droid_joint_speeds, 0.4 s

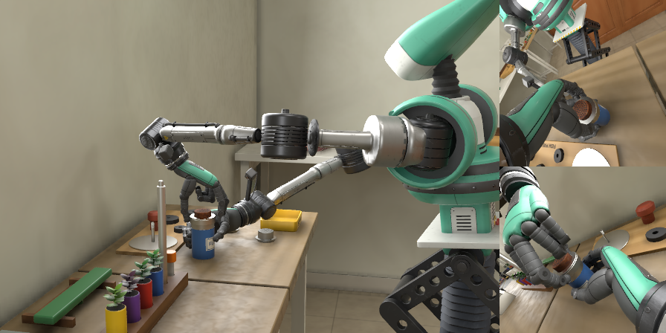R joints 77 -3 -100 56 -130 -7 -72, 539 297 908, -24 94 -25, 97 25 0, 47, tips 15 14 125, 20 76 125, 5 77 125, -13 77 121, -27 73 109. L joints 103 36 -103 46 127 -111 -131, 536 299 958, 1 0 -100, 81 58 1, 56, tips 15 -11 124, 24 -82 125, 6 -82 126, -10 -40 65, -21 -39 59. Torso joints 238. Base. Camera -209 1548 1364, 44 -88 -19, -89 -45 0

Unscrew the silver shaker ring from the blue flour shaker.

[0.00, 0.00, 0.00, 0.00, 0.00, 0.00, 0.00, 0.66, 0.000, -0.005, 0.001, 0.002, 0.003, 0.000, -0.001, 0.002, -0.002, 0.002, 0.002, 0.002, 0.000, 0.000, 0.000, 0.16, 0.76, -0.08, 0.91, 0.30, 1.16, 1.71, 0.60, 0.003, -0.035, -0.010, 0.000, 0.022, -0.005, -0.003, 0.022, -0.008, 0.000, 0.002, -0.013, 0.003, -0.002, -0.010, 0.000, 0.000, 0.000, 0.000]
